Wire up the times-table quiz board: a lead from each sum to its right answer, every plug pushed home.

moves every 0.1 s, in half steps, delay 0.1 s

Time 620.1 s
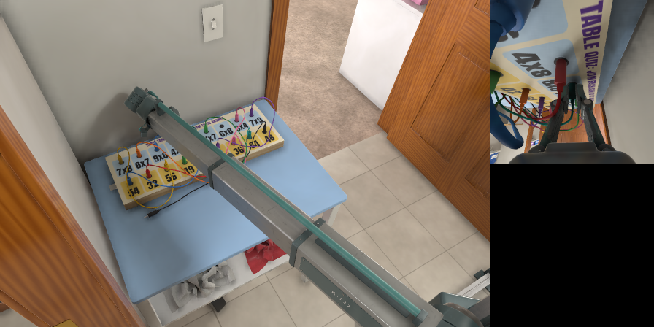C551 R451742480555582518469500595012e437694451

hold
R497498499
R491482496
R480462491499500506500
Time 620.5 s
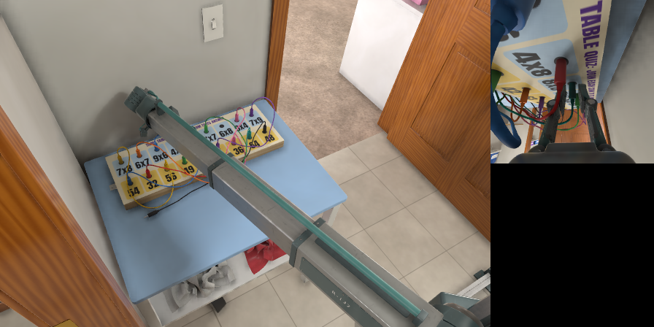C551 R451742480555582518469500595022e437694451

R478438483494498516500
R479422475489494528500
R488416470488494536500
R495414465485494540500
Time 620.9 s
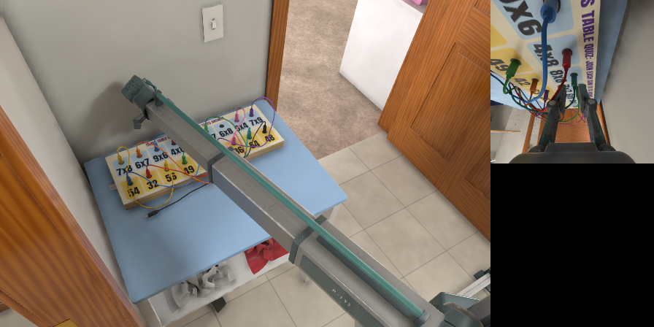C551 R448733477548586516467500595022e438684450

R497422462484494541500
R497434454484492541500
R496450441484494541500
R495468432484494541500
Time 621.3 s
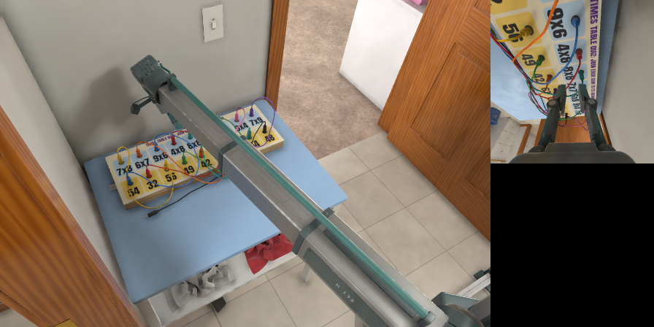C551 R447718469521597508463500593022e450666447

R494484423483494540500
R495492418483494540500
R493496414483492540500
R495500413481492541500
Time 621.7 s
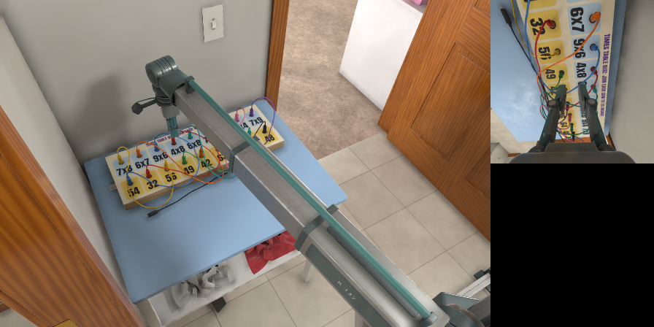C551 R446715456497600499459500591022e462661439

R493508414480494539500
R493516419480494539500
R494528423480494539500
R494538428480494539500
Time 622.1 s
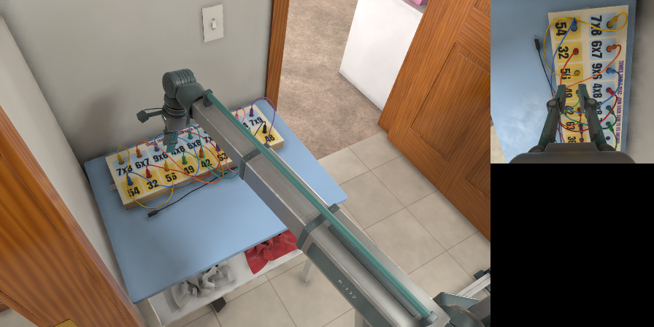C551 R444716441473595487455500590022e474663430

R495548429480494539500
R496550431479494537500
R496554431479492537500
R496554434477492538500
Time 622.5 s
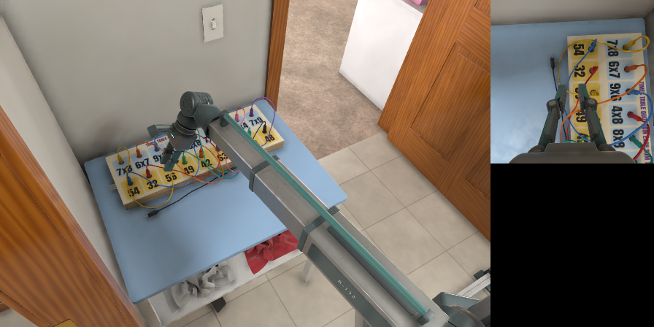C551 R443724428453584474452500588022e484675424

R497558436477494538500
R497560440479494537500
R497562450481494533500
R497564462482494528500
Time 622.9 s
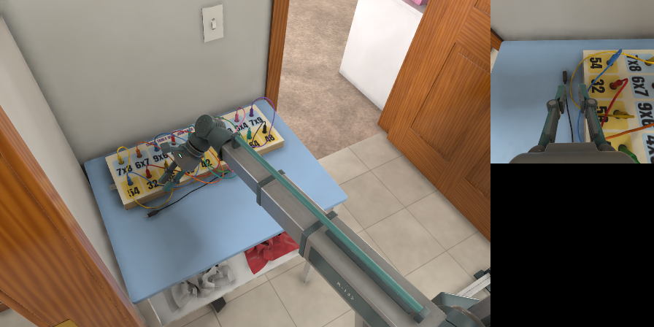C551 R443733418438569463449500586022e493692419

R497558473487496517500
R500546481
R500528488
hold
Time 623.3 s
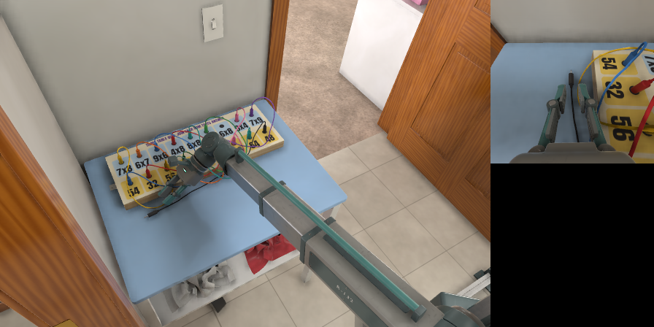C551 R442744412431557456447500584022e496707417

hold
hold
hold
R489500486
R477500472
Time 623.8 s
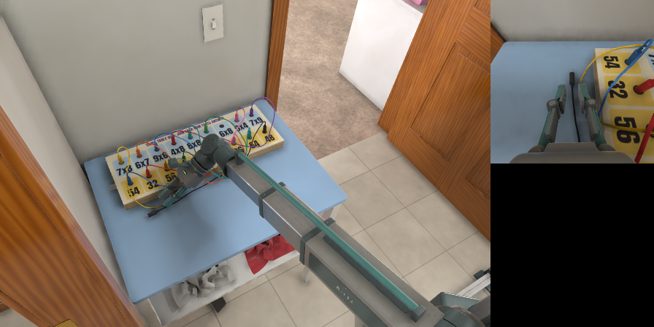C551 R442745412431557456446500584022e496709417

R465502456
R461506454
R465520475
R471534499
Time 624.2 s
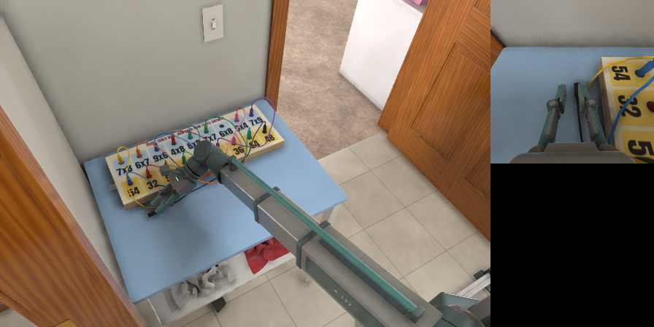C551 R436746405431558456446500584022e492709411

R481536512
R491530508
R499520503
R501514502
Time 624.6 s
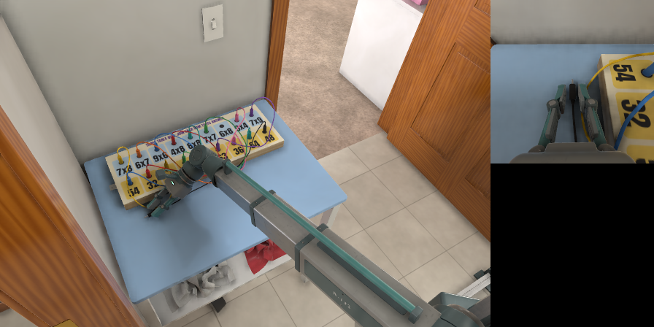C551 R433752406431557456446500584022e488714412

R501508502
R500506500
hold
R500506500502500499478
hold
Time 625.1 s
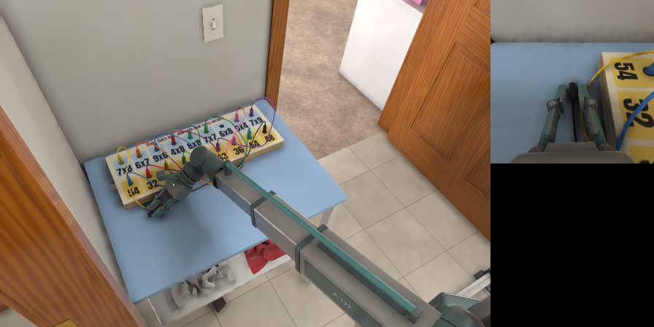C551 R433752406431557456446500584022e488715412

hold
R500504500499500498500
R502504499
hold
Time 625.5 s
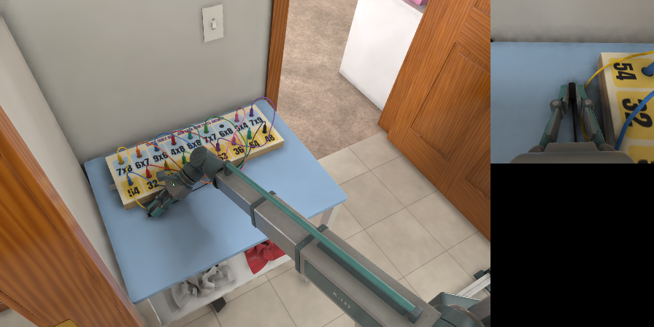C551 R433753406430557457447499585013e488715412

hold
hold
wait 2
R502482499500500496500
R504456502502502492500
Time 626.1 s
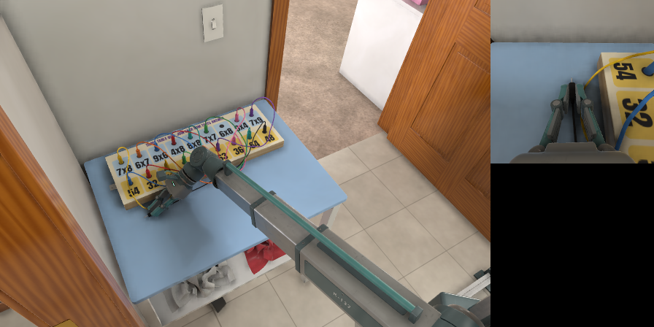C551 R433753406430557456447499585012e488715412

R507422515509504485500
R514398526515504476500
R519382538518504469500
R521380544521506465500
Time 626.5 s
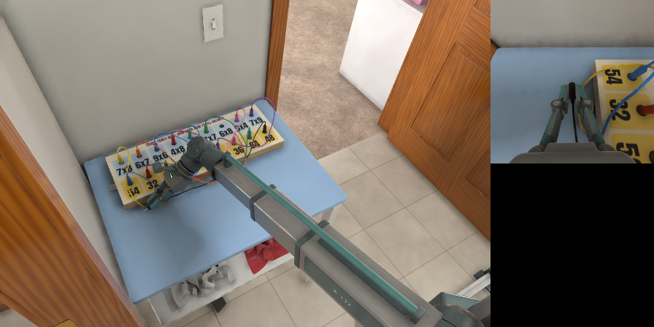C551 R434741408435564460448500585012e487702412

R524382549521506465500
R525386555521506465500
R534400568520506464500
R541418583521506463500
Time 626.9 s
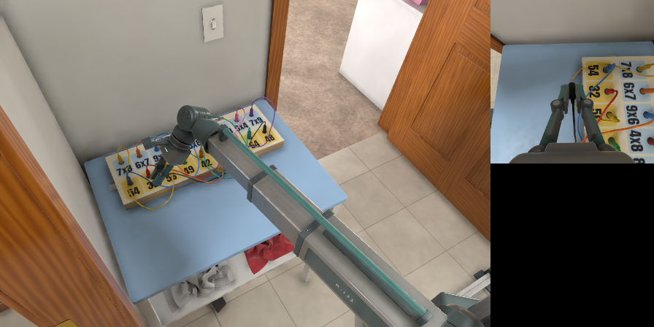C551 R438720416449581471451500587012e484675414

R550440596520506464500
R554456603520506464500
R555464609520508464500
R557468611519508462500
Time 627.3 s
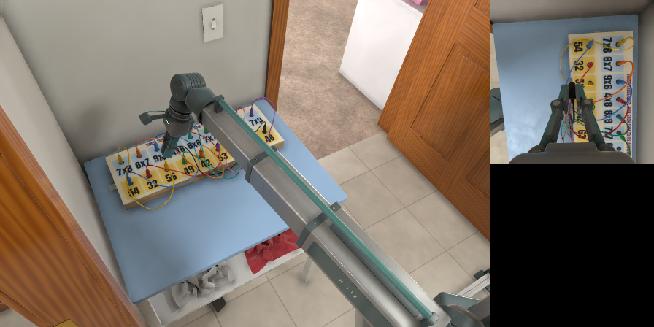C551 R447708432468593483454500589012e481658422

R558474613517506463500
R558484613517506463500
R559494614517506463500
R559500614519506462500
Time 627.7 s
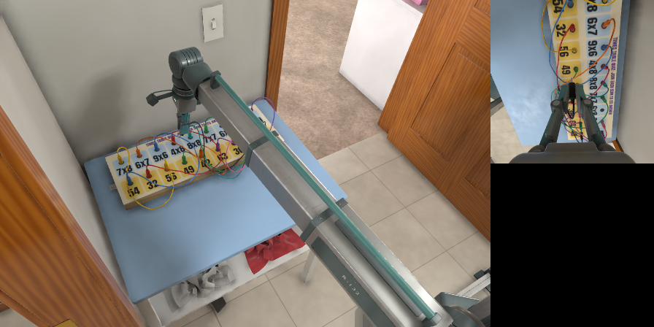C551 R456703449486599493458501591012e478651435

R559504614517506463500
R559506614517506463500
R561508615516506461500
R559514612517506460500
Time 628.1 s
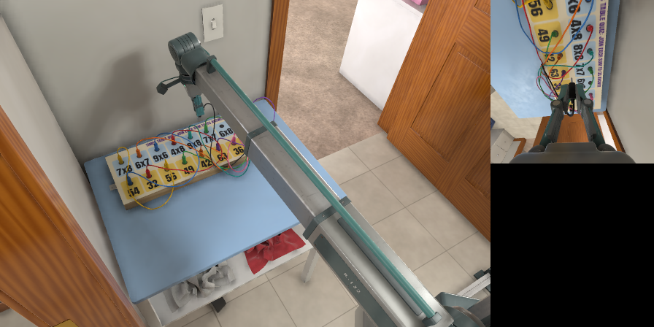C551 R466703470508600503461500592012e475651450

R550536601516506459500
R542564585516506459500
R528594558516506459500
R514614534514504463500
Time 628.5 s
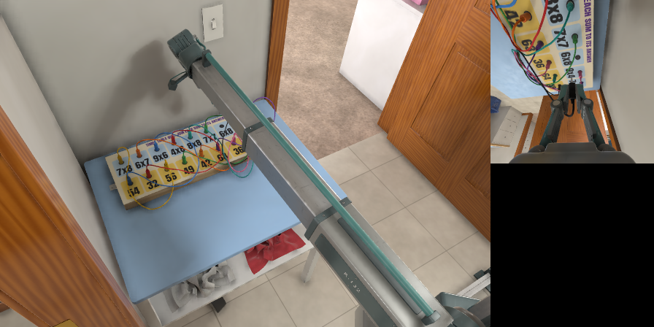C551 R477709490535593512466501594012e471659463

R504616514512504471500
R499606503509502480500
R500584500
R502560499502500496500
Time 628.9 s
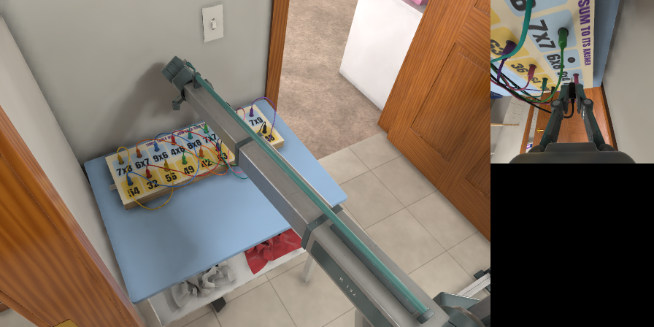C551 R479726495552584517468500595012e464681464

R500534500
hold
R499504498
hold
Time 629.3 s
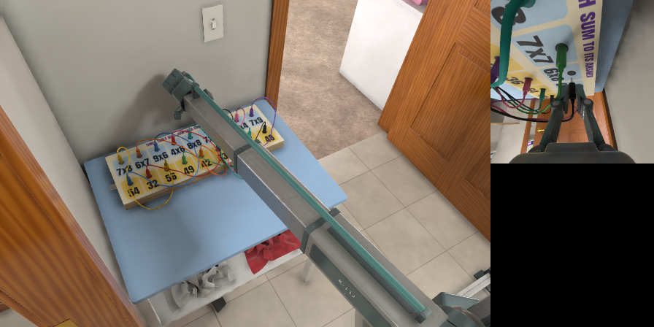C551 R479736495555582518468500595012e463689464

hold
R500508500
R498516501
R498520501
R498518501
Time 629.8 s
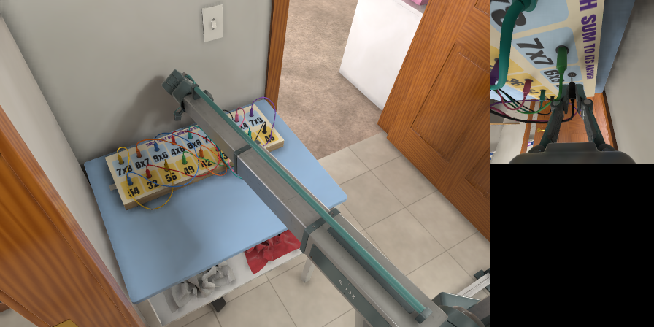C551 R479737495554582518468500595012e463690464

R500518500
R500522500
R500530500
R500534500
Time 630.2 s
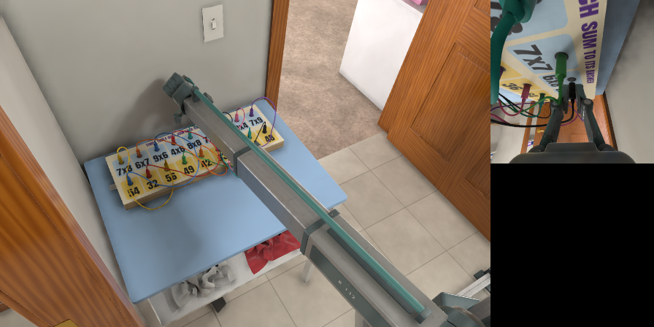C551 R479740495555582519468499595012e463693464

R500534500
R500538500
hold
hold
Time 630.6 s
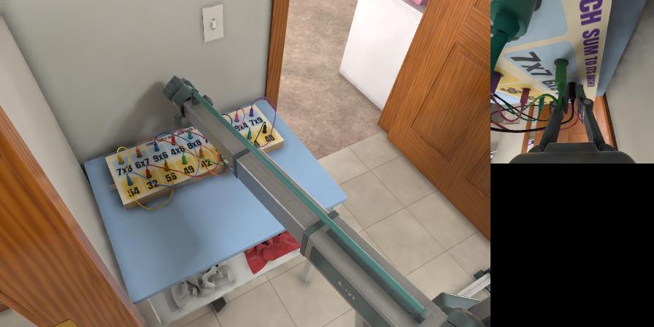C551 R479742495556581519468499595012e462695464

R500516500
R500504500
R500500500
hold
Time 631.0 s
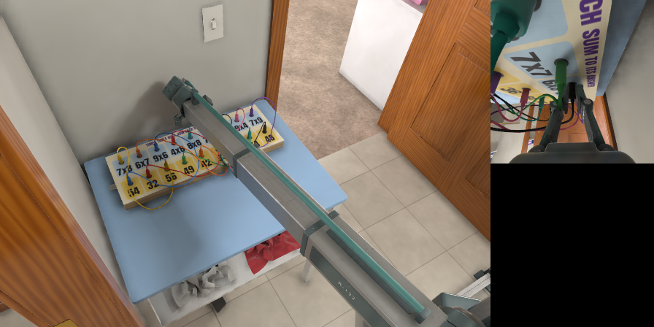C551 R479742495556581519468499595012e462695464

R500498500
hold
hold
hold
R500498500500500500510
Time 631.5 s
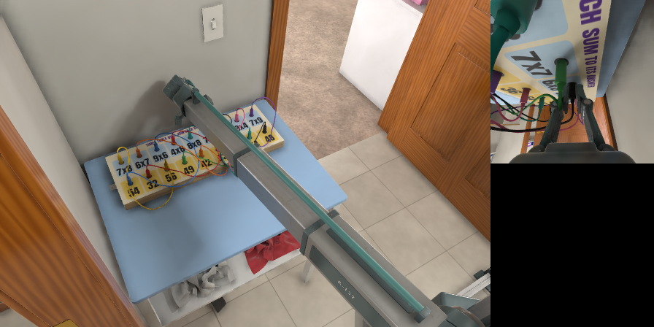C551 R479742495555582518468500595012e463694464

R500498500500500500509
hold
hold
R497498499
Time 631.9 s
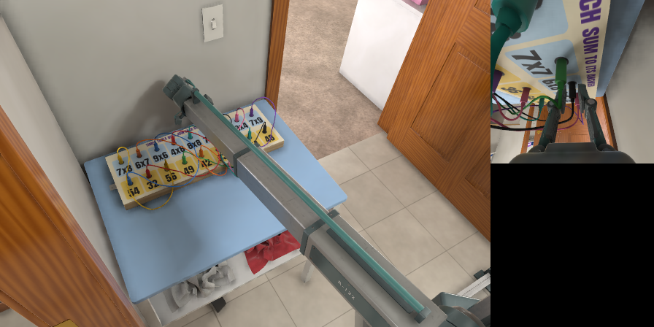C551 R479742495555582519468500595021e463694464

R491484496
R481462493498498501500
R483432485498494504500
R490406478496488509500
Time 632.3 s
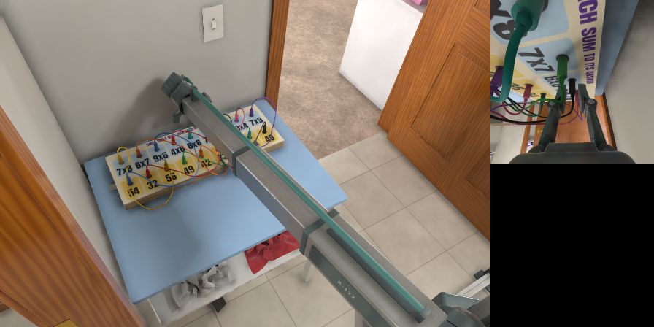C551 R477738494554582518468500595021e462691464

R504392469496482512500
R515388464494480513500
R529398453494478513500
R540414439492478514500
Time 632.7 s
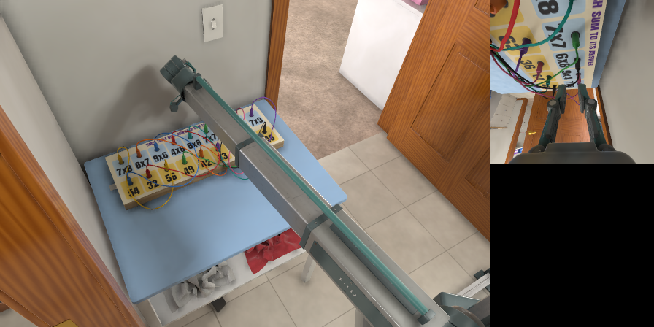C551 R478719489546586521458500591021e465674457

R550438423492478514500
R557460411491478513508
R565478404491478513500
R565486401491480513515
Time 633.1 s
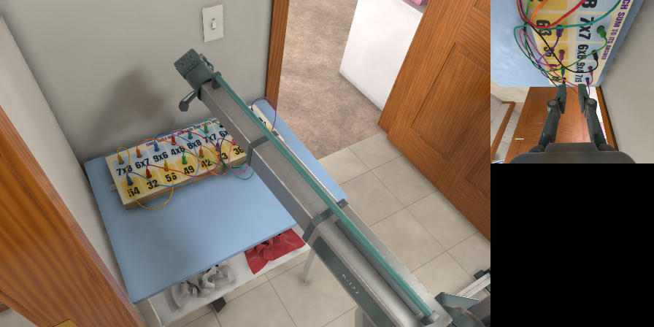C551 R487708475535591523446500584021e479660444

R566488399490480511500
R564490400490480511516
R564490400490480511500
R565490401490480511509
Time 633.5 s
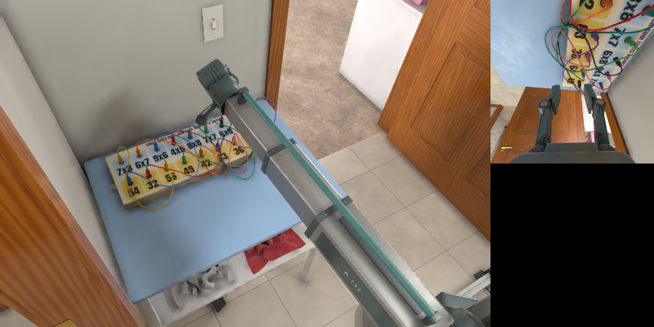C551 R498706457526594522436500576043e495657426

R561490409489482509500
R553492419491484508509
R540492436492488505500
R529496453495490503500
